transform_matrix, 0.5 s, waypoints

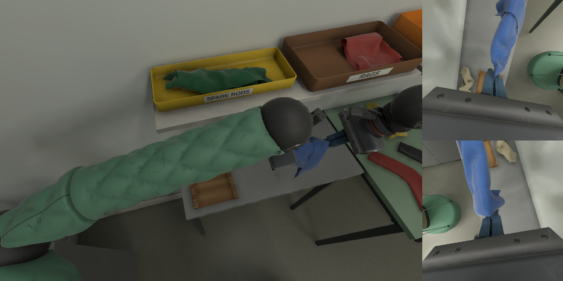R 632 -155 254, 21 43 -88, 98 -6 20, 2. L 628 15 293, 24 -24 -94, -97 -2 -25, 2. Base. Camera 417 211 748, 52 -9 -85, -21 -98 -3
right matrix: -0.033 0.977 0.210 0.632 0.903 -0.061 0.425 -0.155 0.429 0.204 -0.880 0.254; gripper: 0.002
left matrix: -0.044 -0.969 0.244 0.628 -0.969 -0.018 -0.245 0.015 0.241 -0.247 -0.938 0.293; gripper: 0.002
base: 0.000 0.000 0.000

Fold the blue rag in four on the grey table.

right matrix: -0.023 0.966 0.259 0.630 0.969 -0.042 0.242 -0.164 0.245 0.257 -0.935 0.281; gripper: 0.000
left matrix: 0.018 -0.964 0.267 0.627 -0.970 -0.081 -0.229 0.012 0.242 -0.255 -0.936 0.281; gripper: 0.000
base: 0.001 0.000 0.000
